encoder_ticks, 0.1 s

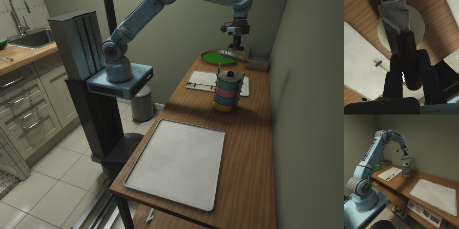R joints -12 42 -2 60 -42 89 11, 696 67 336, 11 -27 -96, -40 -89 20, 19. Torso joints 588. Camera 725 -915 659, -27 74 -61, 94 34 0
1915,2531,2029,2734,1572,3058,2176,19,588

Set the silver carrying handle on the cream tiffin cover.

1919,2537,2017,2747,1582,3047,2223,0,588
